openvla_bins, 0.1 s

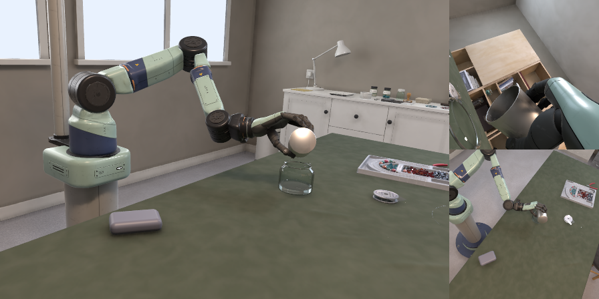R 208 -17 1042, 68 62 -38, 68 -73 2, 60, tips 17 9 125, 21 84 126, 4 84 125, -13 84 122, -27 79 109. Camera 398, 6 -96 -26

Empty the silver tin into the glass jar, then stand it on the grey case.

128 129 127 136 129 127 121 128 128 128 128 128 128 128 128 128 128 128 128 128 128 128
